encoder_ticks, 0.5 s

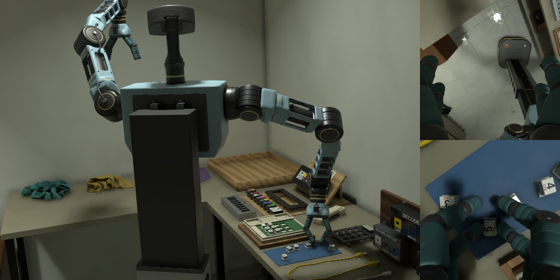R joints 47 67 -102 80 88 -58 -73, 261 -437 31, -38 2 -93, 5 100 0, 15, tips 19 -15 131, 19 15 131, -19 16 131, -19 -16 131. L joints 153 30 -142 51 136 -115 96, 471 346 710, 0 0 -100, 0 -100 0, 112, tips 19 66 131, 19 -66 131, -19 -66 131, -19 66 131. Torso joints 884. Base. Camera -1552 -482 836, 95 22 -22, 22 -97 -6
2588,2815,893,2963,3049,1384,1212,15,19,-15,131,19,15,131,-19,16,131,-19,-16,131,3792,2385,431,2623,3599,736,3143,112,19,66,131,19,-66,131,-19,-66,131,-19,66,131,884,0,0,2048

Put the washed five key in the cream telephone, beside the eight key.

2585,2812,893,2957,3048,1388,1211,0,19,-6,128,19,1,126,-19,2,126,-19,-1,126,3792,2385,431,2623,3599,736,3143,112,19,66,131,19,-66,131,-19,-66,131,-19,66,131,884,0,0,2048
